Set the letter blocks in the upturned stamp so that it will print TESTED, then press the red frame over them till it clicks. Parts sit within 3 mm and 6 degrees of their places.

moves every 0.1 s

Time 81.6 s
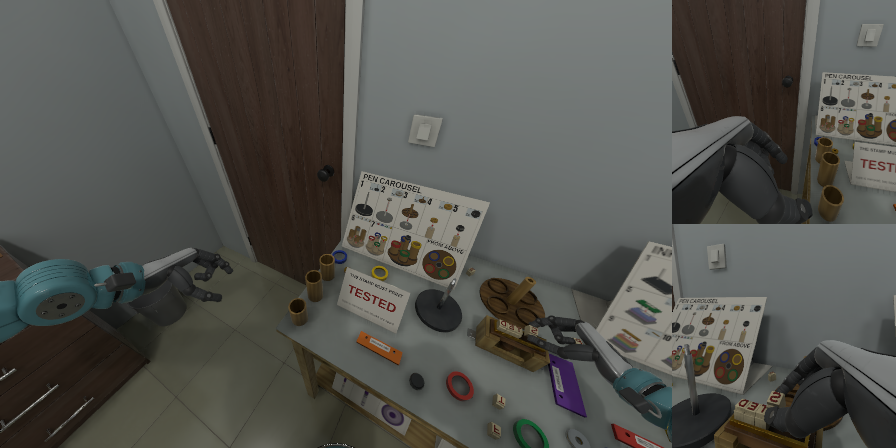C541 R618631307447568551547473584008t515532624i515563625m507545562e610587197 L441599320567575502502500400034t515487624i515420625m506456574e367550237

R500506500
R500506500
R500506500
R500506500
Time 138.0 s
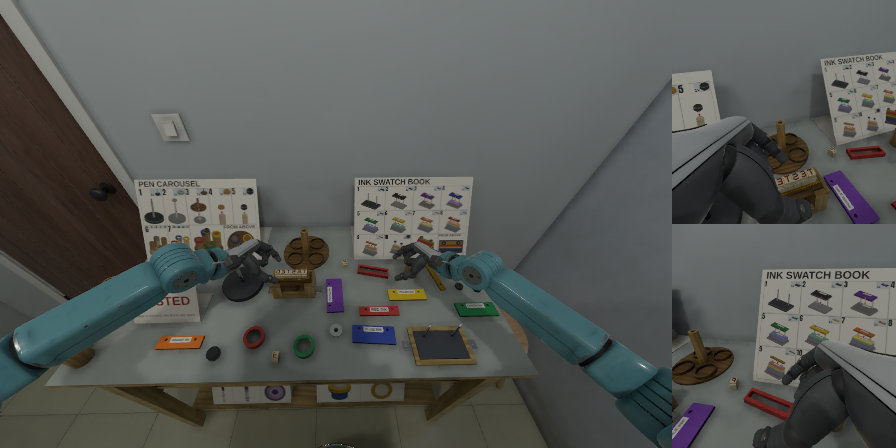C541 R547628354434575508512500599042t515508624i515586626m506543574e610589261 L462614341561579504505501400034t515487625i515419625m507456574e386579260

R488534535500506499500 L467477468500502496500
R490533530501505499500 L468476468499502496500
R492531524501505499500 L469477468499502497500
R496527515 L472479471499502497500
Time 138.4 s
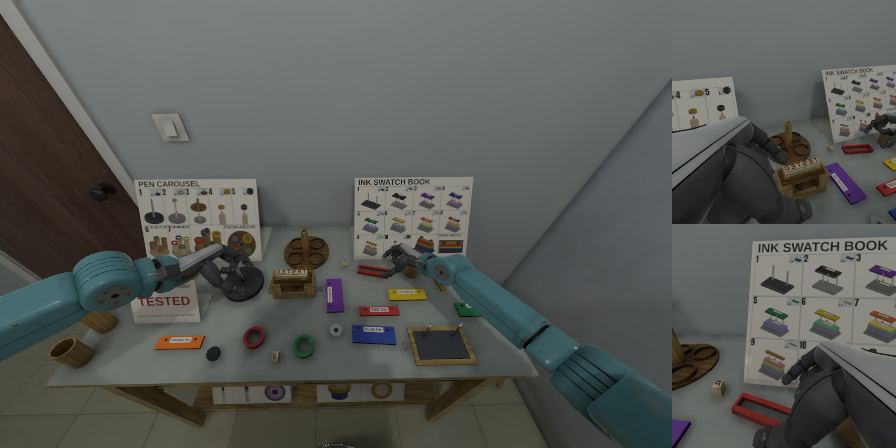C541 R542643367435575512519500598042t515508624i515586626m506543574e596594270 L448603326565576502503500400034t515487625i515419625m507456574e372564246

R499524506 L476482476499501497500
R502516502 L484489485
R501507501500501500500 L493496494500500499500
hold
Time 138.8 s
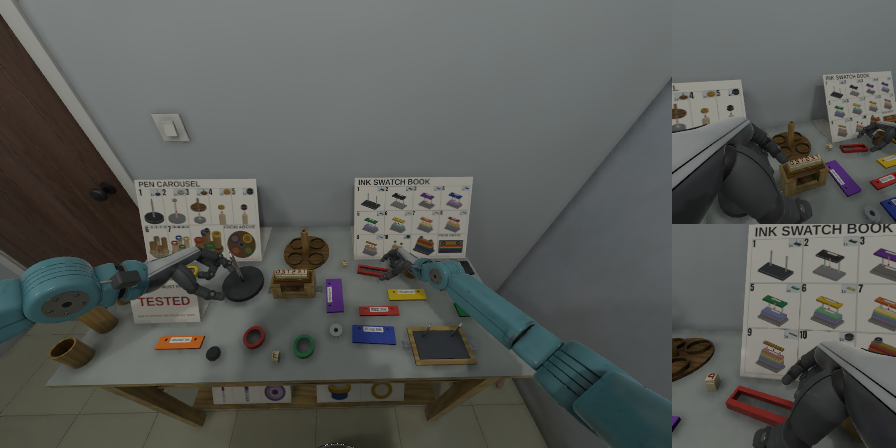C541 R542648368436575513520500598042t515508624i515586626m506543574e592595272 L442599321567575502503500400034t515487625i515419625m507456574e367552238

hold
hold
R495506504t500505500i500497500
R489513508t500506500i500496500
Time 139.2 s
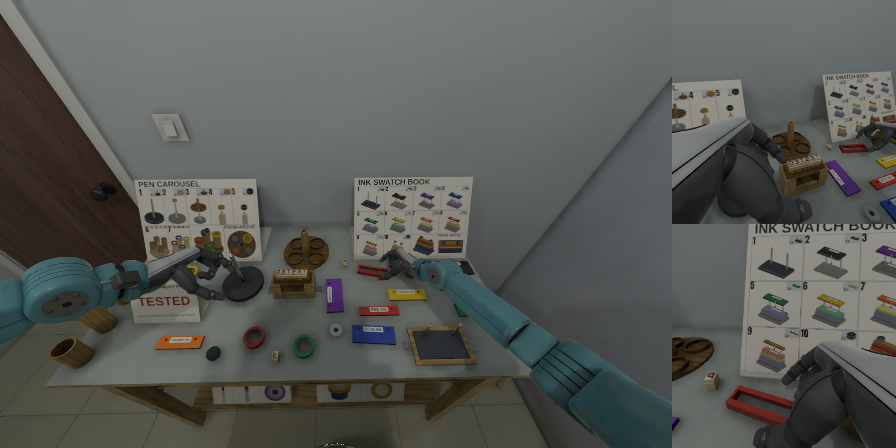C541 R540650369436575513520500598039t515510624i515584626m506543574e591595273 L442599321567574502502500400034t515487625i515419625m507456574e367552238

R486515510t500506500i500496500
R488515509t500504500i500495500
R492514506t500503500i500495500
R495511504t500503500i500495500
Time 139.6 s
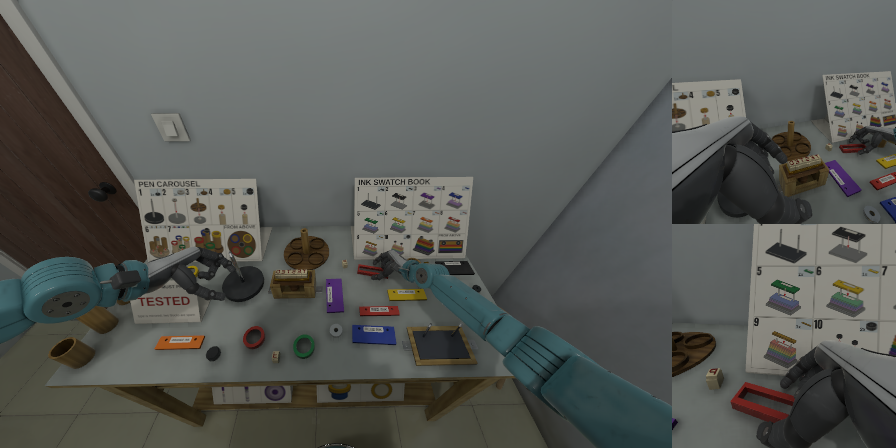C541 R536656372436575513520500598031t515515624i515579626m506543574e583595277 L442599321567574502502500400034t515487625i515419625m507456574e367552238

R497507502t500503500i500495500
Rt500504500i500494500
Rt500504500i500494500
Rt500504500i500494500
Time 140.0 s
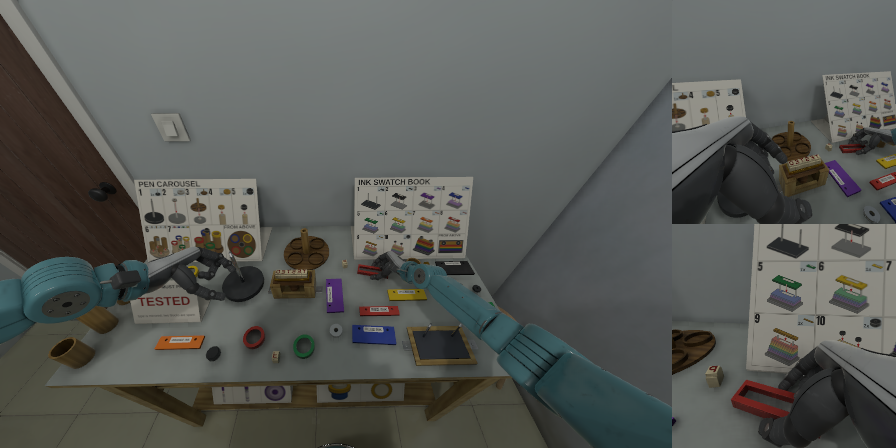C541 R536657373436575513520500598023t515519624i515572626m506543574e581595278 L442599321567574502502500400034t515487625i515419625m507456574e367552238

Rt500504500i500494500
Rt500504500i500494500
Rt500504500i500494500
Ri500495499
Rt500510498i501489497m500500498
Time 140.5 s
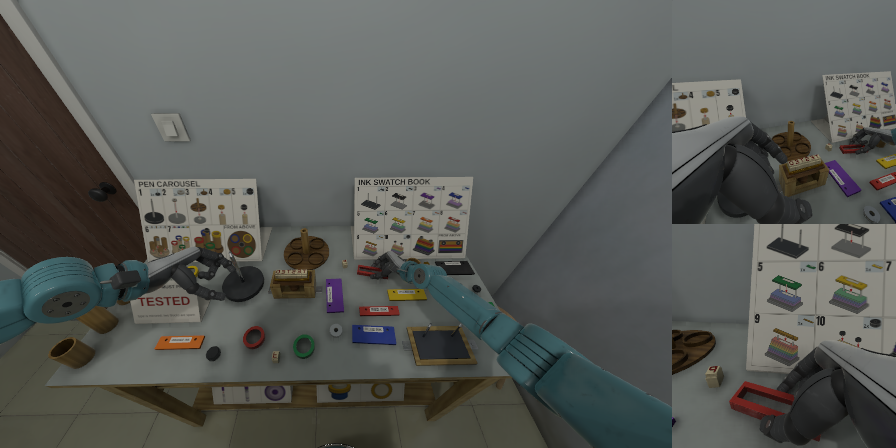C541 R536657373436575513520500598018t515522625i515567626m506543574e581595278 L442599321567574502502500400034t515487625i515419625m507456574e367552238

Rt501517496i502483494m500500497
Rt502519495i503483494m500500497
R500496500t502520495i503481494m500500497
R500488500m500500497
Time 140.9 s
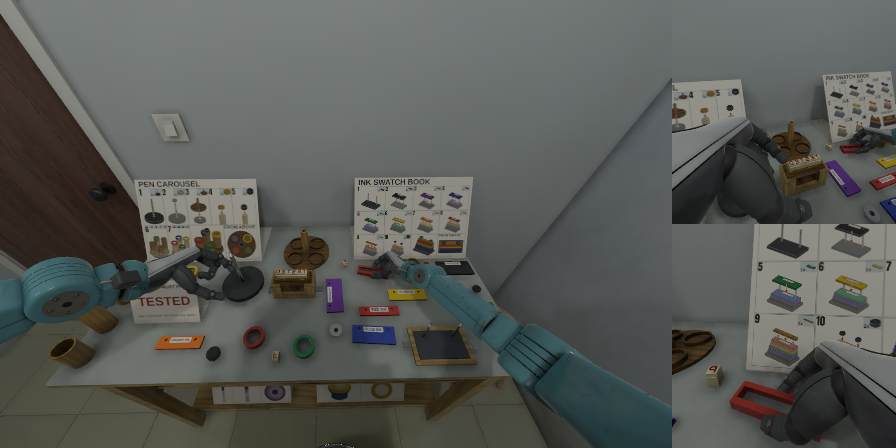C541 R536657373436576513520500598017t515523624i515566625m506544571e581595278 L442599321567574502502500400034t515487625i515419625m507456574e367552238

R500480500m500500497
R499474499m500500497
R492471497501499501500
R480472494503498501500t501520495m500500497
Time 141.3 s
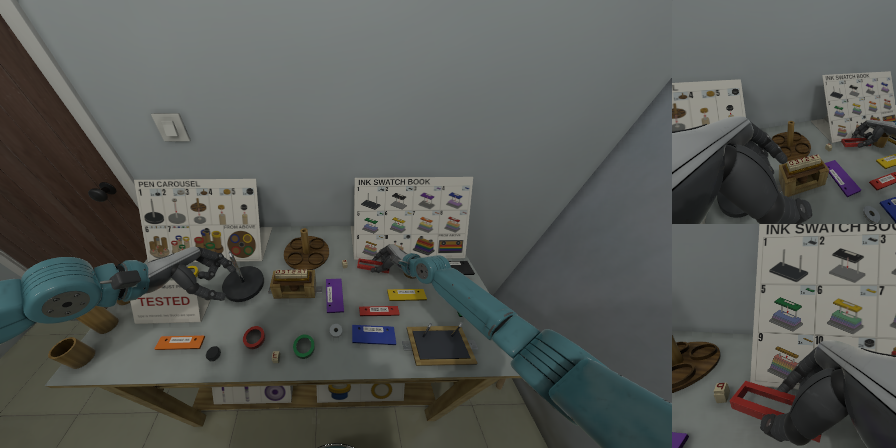C541 R534647372436575514520499598017t515523624i515566625m506544567e586595276 L442599321567574502502500400034t515487625i515419625m507456574e367552238

R468475490504496500500e499506495
R458480487505496500500m500500497e491508495
R453483486505495501500e484511495
R451485485505495502500e478512494
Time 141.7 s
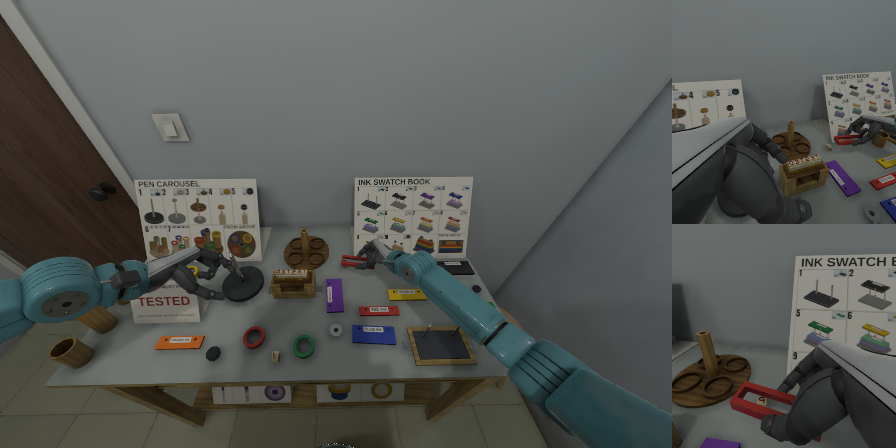C541 R518638368434574515515493599017t515523624i515566625m506544564e583598273 L442599321567574502502500400034t515487625i515419625m507456574e367552238

R451487485505495501500m500501499e476511495
R450487485506496501500e474509495
R450487485505496501500e473509496 L500500500
R451487485505495501500e471507496
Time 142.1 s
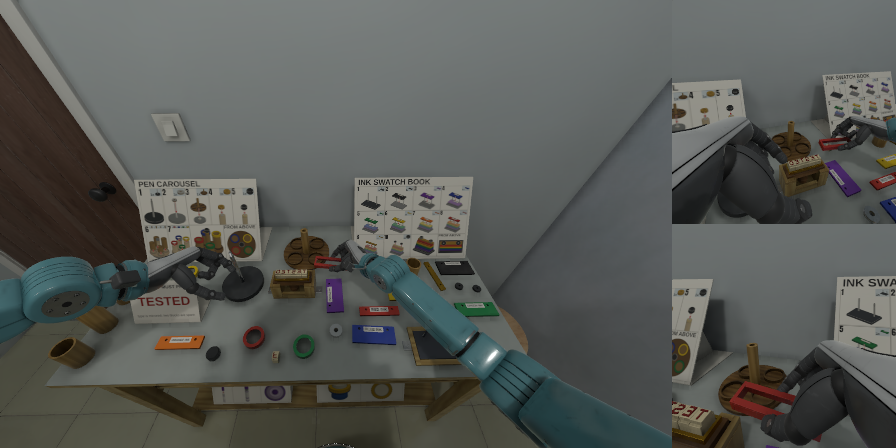C541 R500633362433572516509486599017t515523624i515566625m506545563e572603271 L442599321567574502502500400034t515487625i515419625m507456574e367552238

R452488486505495501500e471506496
R455488486505496502500e472504496
R459491487504496502500
R464493489504497501500
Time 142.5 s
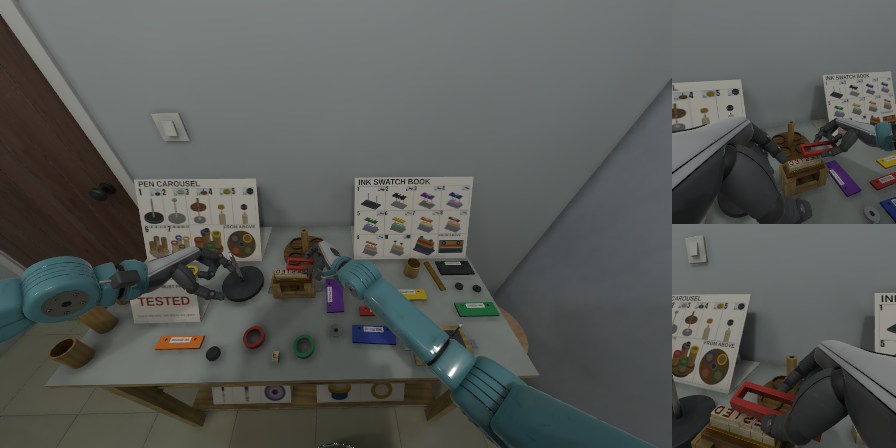C541 R480627356430570517503480598017t515523624i515566625m506545563e560604270 L442599320567574502502500400034t515487625i515419625m507456574e367552238

R473498492503498501500
R483505495502498501500
R492508497
R497505499
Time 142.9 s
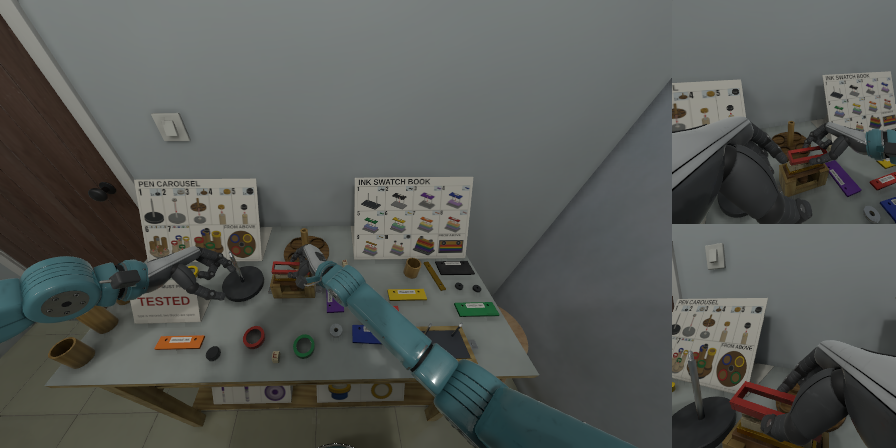C541 R470628353429568517500476597017t515523624i515566625m506545563e554605268 L442599321567574502502500400034t515487625i515419625m507456574e367552238

hold
hold
hold
R501501501
R501503502500500499500
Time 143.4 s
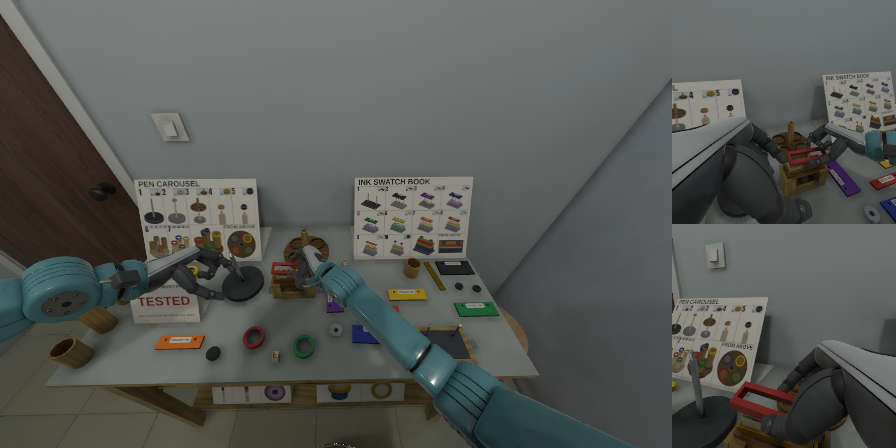C541 R470628353429568517500476597017t515523624i515566625m506545563e554605268 L442599320567574502502500400034t515487625i515419625m507456574e367552238

R500504502
R499504501
R500505500
R500505500e503499502
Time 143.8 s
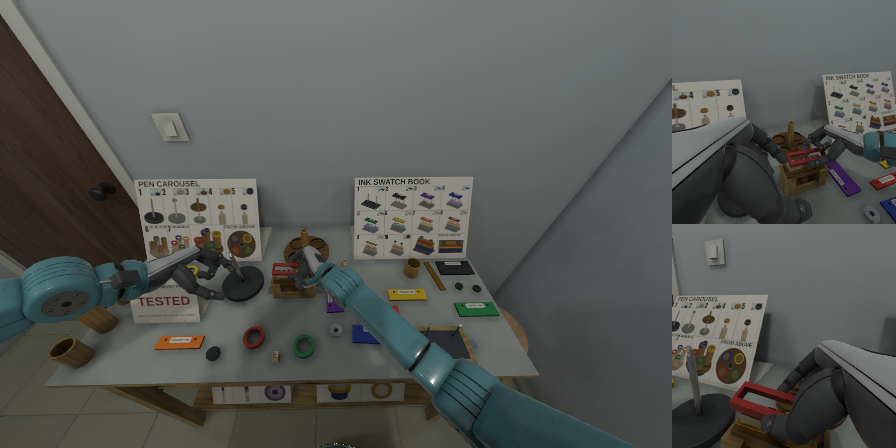C541 R470630354429569517500476597017t515523624i515566625m506545563e554604269 L442599320567574502502500400034t515487625i515419625m507456574e367552238

R499505500e503498503
R498504500e502498503
R498503500500500498500e500498503
R499503500501500496500
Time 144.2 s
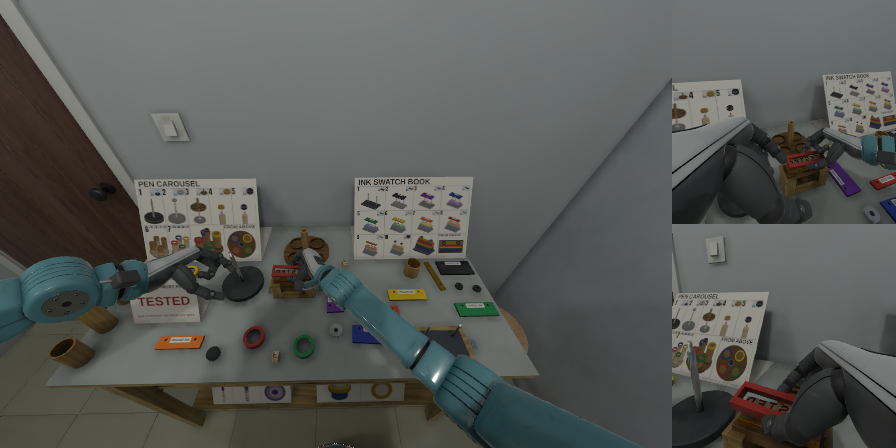C541 R469632354429569517500476597017t515523624i515566625m506545563e554604270 L442599320567574502502500400034t515487625i515419625m507456574e367552238

R499503501499500495500
R499504502497500496500
R500502504495500497500
R500501504492500498500
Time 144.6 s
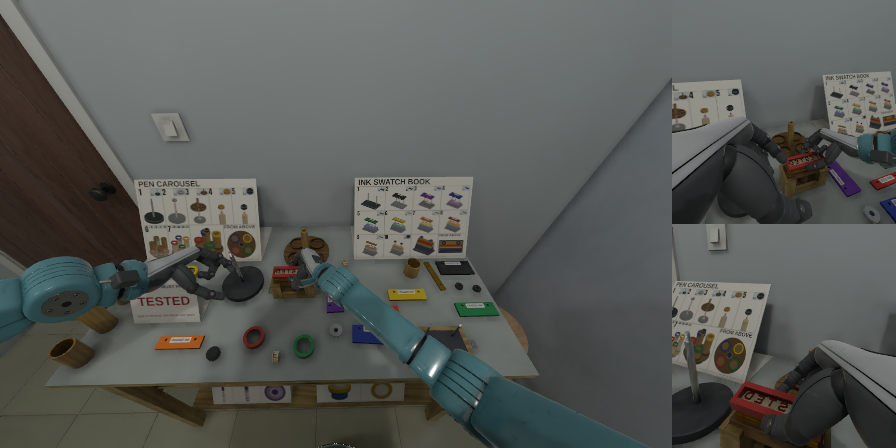C541 R469634354434574515498479598017t515523624i515566625m506545563e553602272 L442599320567574502502500400034t515487625i515419625m507456574e367552238

R500500505490500500500e502488516
R500501504488500500500e504485520
R501502503488500500500e503485518
R501503502491500499500
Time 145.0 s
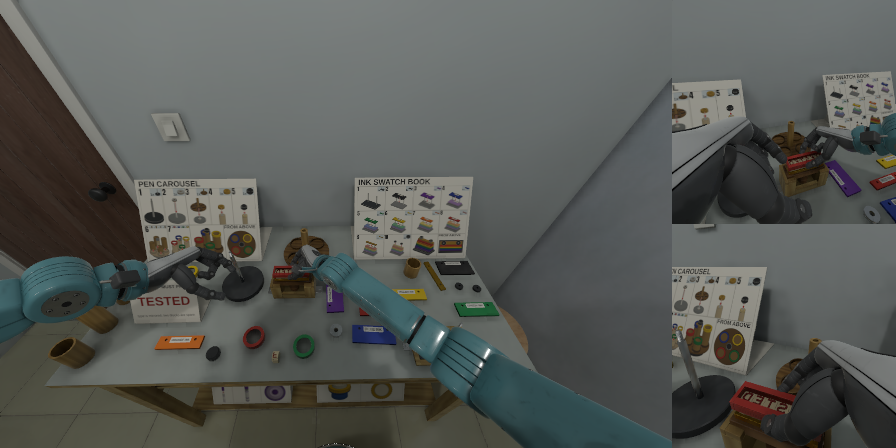C541 R469634356434575503498495600017t515523624i515566625m506545563e554597279 L442599321567574502502500400034t515487625i515419625m507456574e367552238

R501504500495500499500
R500504499
R500503500
R500502500
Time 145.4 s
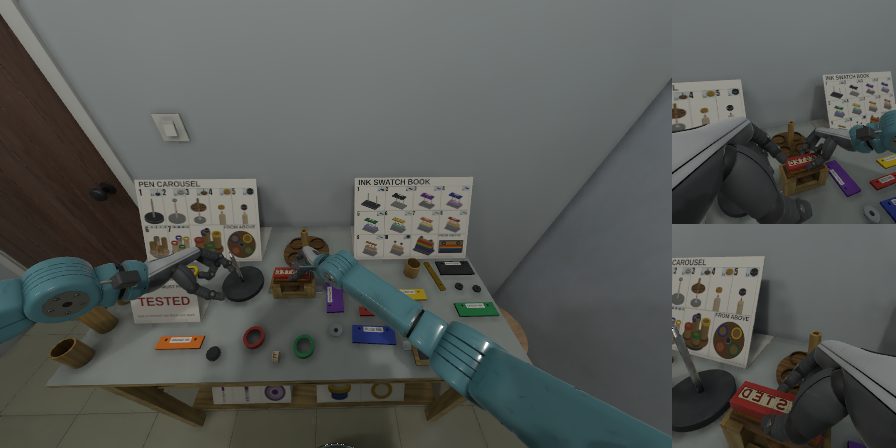C541 R469636356435576499498500600017t515523624i515566625m506545563e553596280 L442599321567574502502500400034t515487625i515419625m507456574e367552238

hold
hold
R500501500t502524493i504477492
R501502500t503536486i506466485m500500501
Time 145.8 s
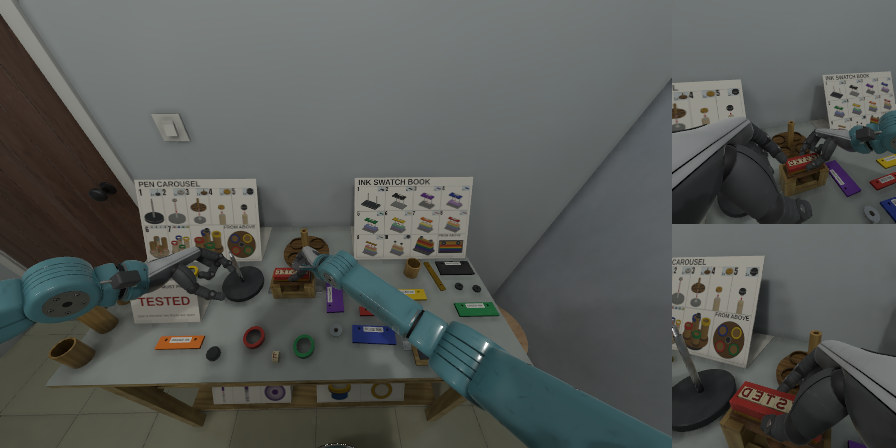C541 R469636356435576499498500600017t515523624i515566625m506545563e553596280 L442599321567574502502500400034t515487625i515419625m507456574e367552238

R501505500t504540484i507463482
R501507500i507462481
R500509500t504539484m500500499
R500512500
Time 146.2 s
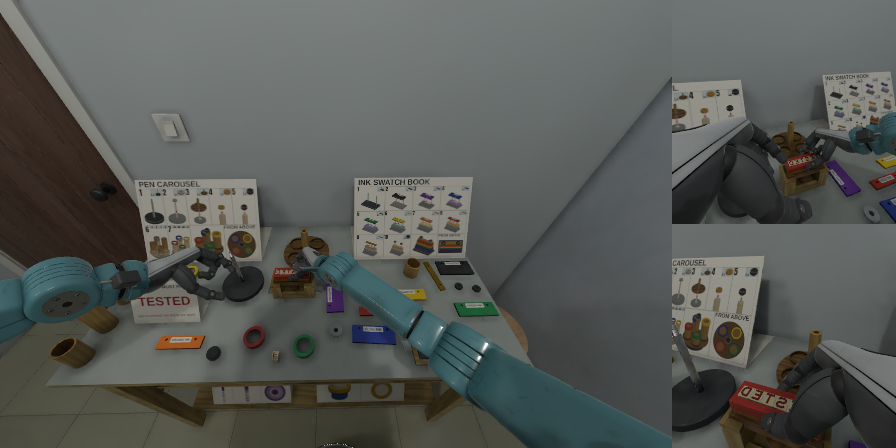C541 R469637356434575499498499600016t516524624i516566625m506545563e553596281 L442599321567574502502500400034t515487625i515419625m507456574e367552239

R501514499
R501515499e501500502
R501516499e501498503
R501516500e500499502
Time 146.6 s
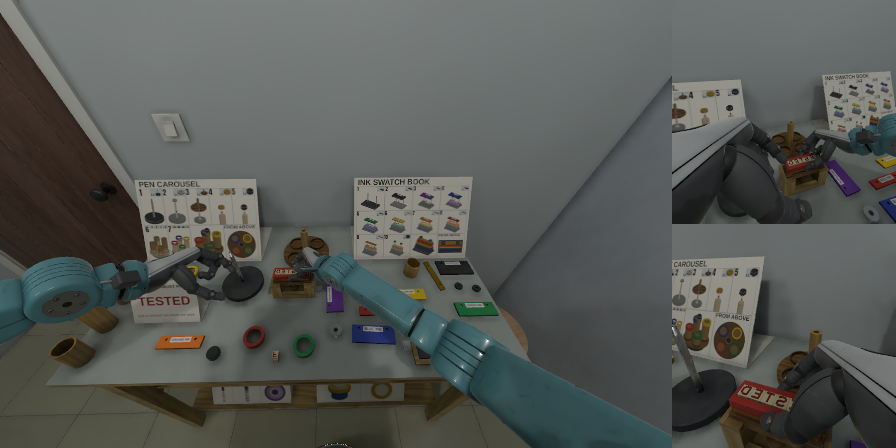C540 R469637356434575500498498600016t517524624i516565625m506545562e554595282 L442599321567574502502500400034t515487625i515419625m507456574e367552239

Re498500500
hold
R500510499
R500505499
